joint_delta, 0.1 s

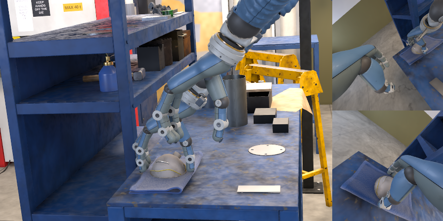R joints 116 -1 11 70 123 14 -124, 908 -175 38, 0 0 -100, 100 -2 0, 128, tips 26 -2 198, 37 152 200, 7 152 200, -22 153 194. L joints 135 21 40 102 88 38 -107, 745 112 226, 0 0 -100, -99 13 -1, 80, tips 26 -22 198, 37 -128 200, 7 -128 200, -22 -129 194. Torso joints 327. Camera 479 1440 600, 24 -94 -22, -97 -23 -8

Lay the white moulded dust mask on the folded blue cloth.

R513508511506500512492500t500499500i500501501m500500500r500500500 L500500500500500500500499t500500500i500500500m500500500r500499500
